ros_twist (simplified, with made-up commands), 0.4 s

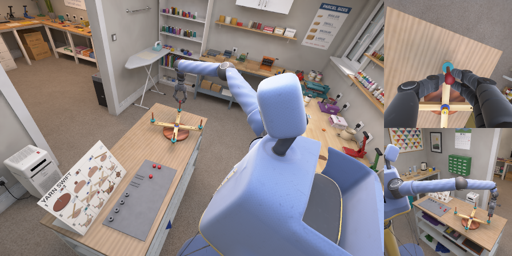R 944 -633 212, -4 -2 -100, -82 -57 4, 11, tips 0 -17 176, 15 16 177, -15 17 178. Base. Camera 89 475 1093, 40 -65 -65, -78 -61 13

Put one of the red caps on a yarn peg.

twist: {linear: {x: -0.002, y: 0.000, z: -0.011}, angular: {x: 0.00, y: 0.00, z: 0.00}}
gripper: {position: 0.000}
thumb: {thumb_x: 0.000, thumb_y: -0.025, thumb_z: 0.016}
index: {index_x: 0.000, index_y: 0.021, index_z: 0.011}
middle: {middle_x: 0.000, middle_y: 0.020, middle_z: 0.010}
cmd_vel: {linear: {x: 0.000, y: 0.000}, angular: {z: 0.000}}
